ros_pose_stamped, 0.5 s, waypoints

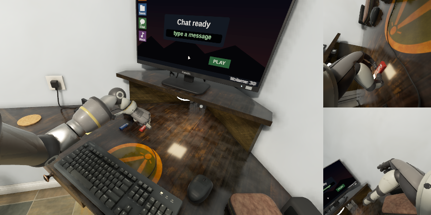R 556 -28 1099, 27 96 -5, 94 -25 22, 81, tips 13 -10 103, 18 89 104, 3 90 105, -11 90 102, -24 88 86. L 487 590 807, 30 33 -90, -75 66 0, 6, tips 15 -26 91, 16 -52 92, 5 -38 53, -8 -35 48, -18 -35 43. Camera 420 -1 1265, 20 84 -50, 98 -20 6
right_pose: {position: {x: 0.5560, y: -0.0278, z: 1.0987}, orientation: {x: -0.527, y: -0.499, z: -0.589, w: 0.355}}
right_gripper: {position: 0.0806}
right_thumb: {thumb_x: 0.0125, thumb_y: -0.0103, thumb_z: 0.1033}
right_index: {index_x: 0.0178, index_y: 0.0890, index_z: 0.1043}
right_middle: {middle_x: 0.0033, middle_y: 0.0896, middle_z: 0.1053}
right_ring: {ring_x: -0.0106, ring_y: 0.0899, ring_z: 0.1022}
right_little: {little_x: -0.0237, little_y: 0.0878, little_z: 0.0858}
left_pose: {position: {x: 0.4871, y: 0.5897, z: 0.8069}, orientation: {x: -0.399, y: 0.888, z: 0.094, w: 0.209}}
left_gripper: {position: 0.0064}
left_thumb: {thumb_x: 0.0149, thumb_y: -0.0256, thumb_z: 0.0905}
left_index: {index_x: 0.0159, index_y: -0.0516, index_z: 0.0919}
left_middle: {middle_x: 0.0052, middle_y: -0.0376, middle_z: 0.0529}
left_ring: {ring_x: -0.0080, ring_y: -0.0348, ring_z: 0.0477}
left_little: {little_x: -0.0180, little_y: -0.0348, little_z: 0.0430}

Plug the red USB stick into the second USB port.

right_pose: {position: {x: 0.5558, y: -0.0277, z: 1.0988}, orientation: {x: -0.527, y: -0.500, z: -0.589, w: 0.354}}
left_pose: {position: {x: 0.4144, y: 0.6791, z: 0.8001}, orientation: {x: -0.439, y: 0.853, z: 0.130, w: 0.251}}
left_gripper: {position: 0.0000}
left_thumb: {thumb_x: 0.0166, thumb_y: -0.0414, thumb_z: 0.0821}
left_index: {index_x: 0.0182, index_y: -0.0358, index_z: 0.0824}
left_middle: {middle_x: 0.0052, middle_y: -0.0372, middle_z: 0.0531}
left_ring: {ring_x: -0.0081, ring_y: -0.0353, ring_z: 0.0471}
left_little: {little_x: -0.0177, little_y: -0.0349, little_z: 0.0429}
